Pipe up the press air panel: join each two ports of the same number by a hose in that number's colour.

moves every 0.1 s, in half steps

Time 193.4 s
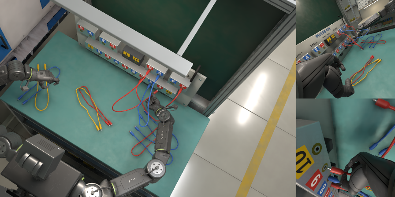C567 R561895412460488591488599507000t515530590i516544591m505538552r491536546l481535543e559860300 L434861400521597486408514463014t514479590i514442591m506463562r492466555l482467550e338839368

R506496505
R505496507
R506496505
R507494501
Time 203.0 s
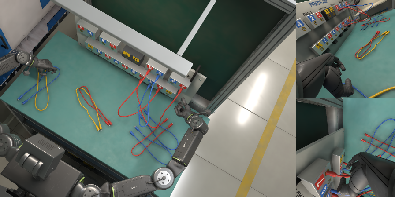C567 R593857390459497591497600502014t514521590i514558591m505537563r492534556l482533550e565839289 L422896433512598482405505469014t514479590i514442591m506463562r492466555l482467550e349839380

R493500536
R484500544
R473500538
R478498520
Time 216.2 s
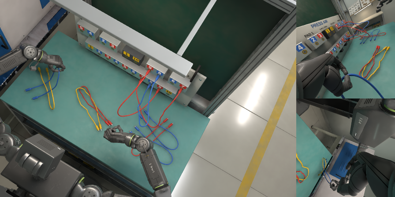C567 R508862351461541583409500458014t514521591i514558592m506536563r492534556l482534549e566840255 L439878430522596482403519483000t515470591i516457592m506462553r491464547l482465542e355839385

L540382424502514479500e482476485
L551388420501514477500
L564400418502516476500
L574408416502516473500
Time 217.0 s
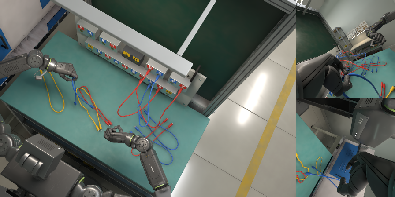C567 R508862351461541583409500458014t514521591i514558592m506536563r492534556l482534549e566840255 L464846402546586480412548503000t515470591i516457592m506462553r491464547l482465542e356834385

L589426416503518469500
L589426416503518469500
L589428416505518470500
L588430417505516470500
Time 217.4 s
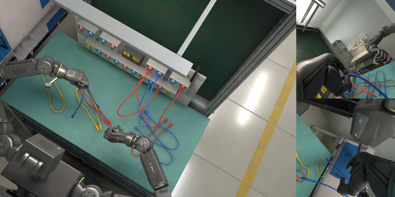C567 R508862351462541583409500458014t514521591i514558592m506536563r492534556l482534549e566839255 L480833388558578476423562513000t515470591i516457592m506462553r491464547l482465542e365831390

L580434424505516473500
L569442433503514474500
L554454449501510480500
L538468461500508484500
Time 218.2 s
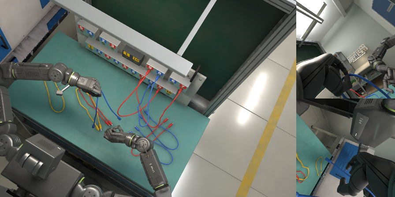C567 R508862351461541583409500458014t514521591i514558592m506536563r492534556l482534549e566839255 L494822375568568472435573521000t515470591i516457592m506462553r491464547l482465542e379829395

hold
hold
hold
hold
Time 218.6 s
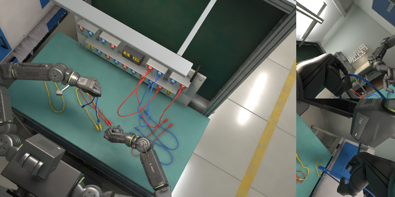C567 R508862351461541583409500458014t514521591i514558592m506536563r492534556l482534549e566839255 L494822375568568472435573521000t515470591i516457592m506462553r491464547l482465542e379829395

hold
hold
hold
hold
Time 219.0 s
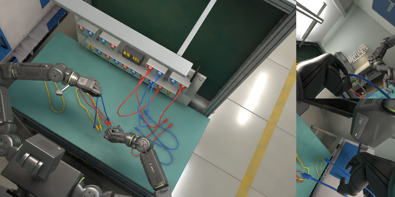C567 R508862351461541583409500458014t514521591i514558592m506536563r492534556l482534549e566839255 L494822375568568472435573521000t515470591i516457592m506462553r491464547l482465542e379829395

hold
hold
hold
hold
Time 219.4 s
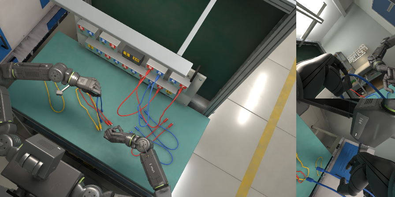C567 R508862351461541583409500458014t514521591i514558592m506536563r492534556l482534549e566839255 L494822375568568472435573521000t515470591i516457592m506462553r491464547l482465542e379829395

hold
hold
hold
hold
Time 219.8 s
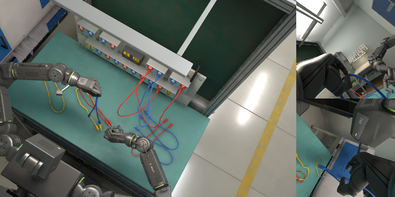C567 R508862351461541583409500458014t514521591i514558592m506536563r492534556l482534549e566839255 L494822375568568472435573521000t515470591i516457592m506462553r491464547l482465542e379829395

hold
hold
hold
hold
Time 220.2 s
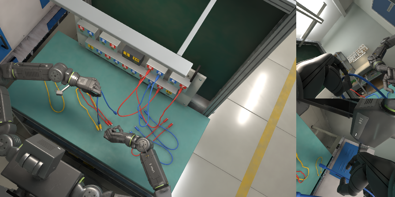C567 R508862351461541583409500458014t514521591i514558592m506536563r492534556l482534549e566839255 L494822375568568472435573521000t515470591i516457592m506462553r491464547l482465542e379829395

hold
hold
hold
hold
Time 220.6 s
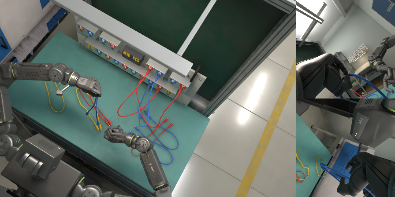C567 R508862351461541583409500458014t514521591i514558592m506536563r492534556l482534549e566839255 L494822375568568472435573521000t515470591i516457592m506462553r491464547l482465542e379829395

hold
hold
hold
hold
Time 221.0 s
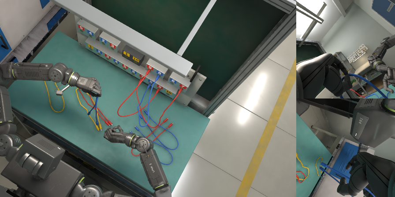C567 R508862351461541583409500458014t514521591i514558592m506536563r492534556l482534549e566839255 L494822375568568472435573521000t515470591i516457592m506462553r491464547l482465542e379829395

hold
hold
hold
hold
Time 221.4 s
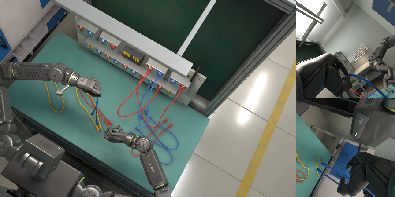C567 R508862351461541583409500458014t514521591i514558592m506536563r492534556l482534549e566839255 L494822375568568472435573521000t515470591i516457592m506462553r491464547l482465542e379829395

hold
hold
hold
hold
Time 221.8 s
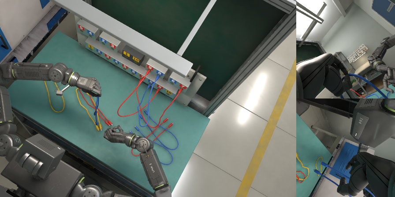C567 R508862351461541583409500458014t514521591i514558592m506536563r492534556l482534549e566839255 L494822375568568472435573521000t515470591i516457592m506462553r491464547l482465542e379829395

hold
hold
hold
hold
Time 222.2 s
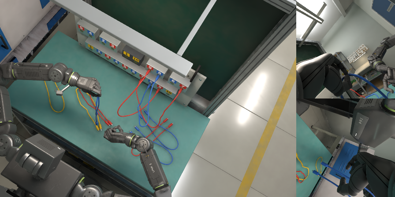C567 R508862351461541583409500458014t514521591i514558592m506536563r492534556l482534549e566839255 L494822375568568472435573521000t515470591i516457592m506462553r491464547l482465542e379829395

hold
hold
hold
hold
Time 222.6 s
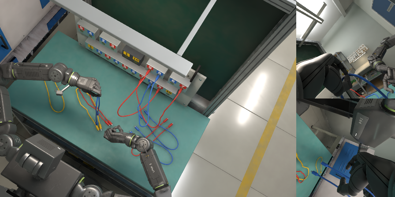C567 R508862351461541583409500458014t514521591i514558592m506536563r492534556l482534549e566839255 L494822375568568472435573521000t515470591i516457592m506462553r491464547l482465542e379829395

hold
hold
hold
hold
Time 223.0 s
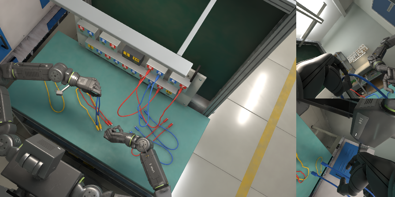C567 R508862351461541583409500458014t514521591i514558592m506536563r492534556l482534549e566839255 L494822375568568472435573521000t515470591i516457592m506462553r491464547l482465542e379829395

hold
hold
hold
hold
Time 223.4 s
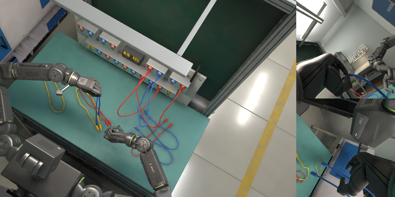C567 R508862351461541583409500458014t514521591i514558592m506536563r492534556l482534549e566839255 L494822375568568472435573521000t515470591i516457592m506462553r491464547l482465542e379829395

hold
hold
R490516515503496497500
R481534531507490495500
R470556551511484491500
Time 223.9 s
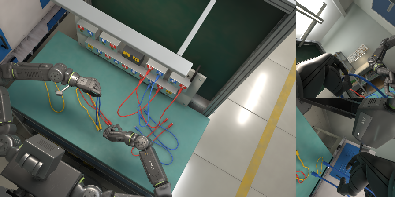C567 R506865354459540582411503455014t514521591i514558592m506536563r492534556l482534549e567840258 L494822375568568472435573521000t515470591i516457592m506462553r491464547l482465542e379829395

R464566561512480489500
R460574569514478486500
R460574569516478487500
R464564558515480489500
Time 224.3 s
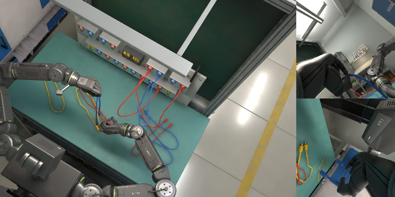C567 R500878366451536579418513444014t514521591i514558592m506536563r492534556l482534549e567844275 L494822375568568472435573521000t515470591i516457592m506462553r491464547l482465542e379829395

R471550546511484491500
R482530527
R491514511503496497500
hold
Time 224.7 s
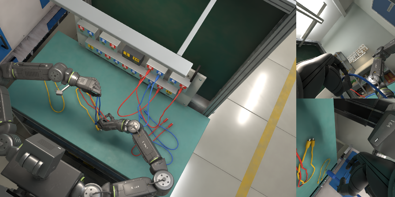C567 R497883371448535578422517440014t514521591i514558592m506536563r492534556l482534549e566847285 L494822375568568472435573521000t515470591i516457592m506462553r491464547l482465542e379829395

hold
hold
hold
R491508511501500498500
R482516524503500497500
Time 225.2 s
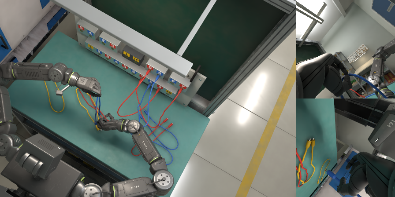C567 R496884371448535578422518440014t514521591i514558592m506536563r492534556l482534549e566847285 L494822375568568472435573521000t515470591i516457592m506462553r491464547l482465542e379829395

R473520535
R471516538
R472508534
R476502529
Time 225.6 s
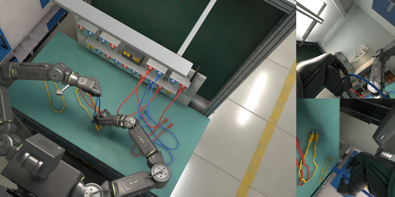C567 R492887378448535578422519440014t514521591i514558592m506536563r492534556l482534549e564849293 L494822375568568472435573521000t515470591i516457592m506462553r491464547l482465542e379829395

R483498517
R491498508
hold
hold
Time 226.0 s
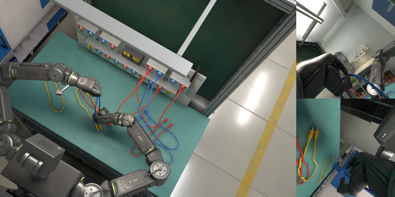C567 R490887380448535578422519440014t514521591i514558592m506536563r492534556l482534549e563849296 L494822375568568472435573521000t515470591i516457592m506462553r491464547l482465542e379829395

hold
Rt500501500i500498500l501499501
Rt501504500i501495500
hold
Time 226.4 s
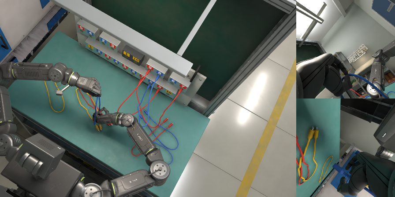C567 R490887380448535578422519440010t514523591i515555592m506536563r492534556l482533550e563849296 L494822375568568472435573521000t515470591i516457592m506462553r491464547l482465542e379829395

Rt501504500i501495500
Ri500495500
Rt500502500i500495500
Rt500502500i501495500
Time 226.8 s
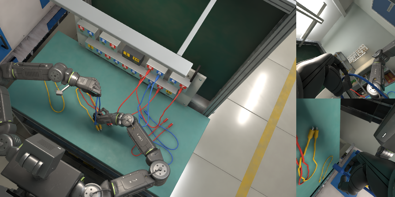C567 R490887380448535578422519440004t515526591i515549592m506536563r492534556l482533550e563849296 L494822375568568472435573521000t515470591i516457592m506462553r491464547l482465542e379829395

Rt500503500i501495500
Ri501495500
Rt499504499i500495499
Rt499504500i500495499
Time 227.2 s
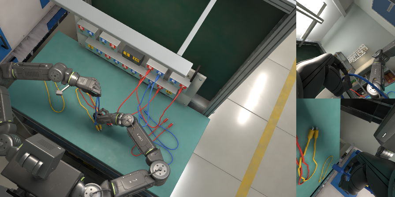C567 R490887380448535578422519440000t515529591i516544592m506536563r492534556l482533550e563849296 L494822375568568472435573521000t515470591i516457592m506462553r491464547l482465542e379829395

Rt500505499i501495498
Rt500506499
Rt501508495i502493495m500500499r500500499l500500499
Rt502516490i503485489m500500497r500500497l500500498
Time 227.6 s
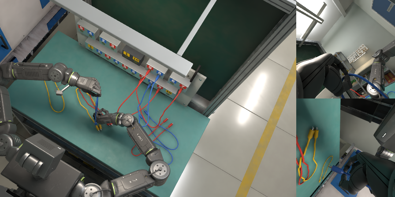C567 R490887380448535578422519440000t515530591i519544592m506536562r492534556l482533550e563849296 L494822375568568472435573521000t515470591i516457592m506462553r491464547l482465542e379829395

Rt503520486i503481484
Rt501517490i500485489m500500497l501500498
Rt501512494i502488493m500500497r500500498l501500498
Rt501511495i502489494r500500498
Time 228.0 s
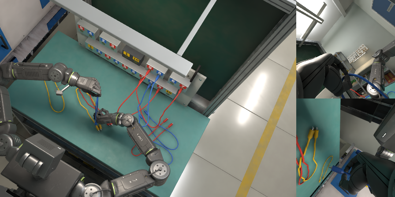C567 R490887380448535578422519440000t515530591i516544592m506537558r492534553l483533547e563849296 L494822375568568472435573521000t515470591i516457592m506462553r491464547l482465542e379829395

Rt501511494m500500497r500500498l500500498
Rr500500498l500500498
Rm500500497r500500498
R498498499501500498500r500500498l500500498 L498500499
R504498508505496488500m500500498r500500498l500501498 L496504505
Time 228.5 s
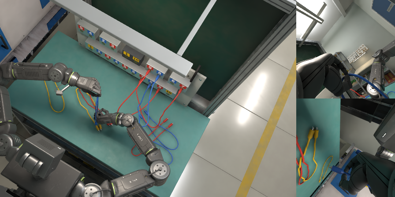C567 R490887380448535578422519440000t515530591i516544592m506537555r492534550l482533545e563849296 L494822375568568472435573521000t515470591i516457592m506462553r491464547l482465542e379829395

R508498522508492475500m500501498 L490510515
R512498542515484458500r500501498e481446554 L484520528e492542504
R514498558519478443500l500501499 L476528540
R517496569521474431500 L473534551
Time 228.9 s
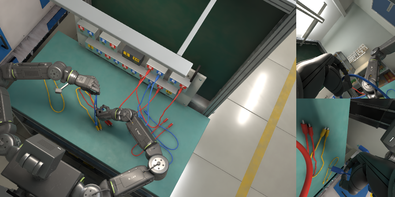C567 R492887386449539577433538436000t515530591i516544592m506538553r492534548l482534543e560842303 L492825379568568472435573521000t515470591i516457592m506462553r491464547l482465542e377834395

R521498575522472427500t501512493i502488492r499501499 L471538556
R522498579523472426500t501515492i503486491l500501500 L476540556
R527500586523472426500t502517490i504484489r500501500 L482542555
R535504598522474424500t502519488i503483487r500501500 L491544558e509548502
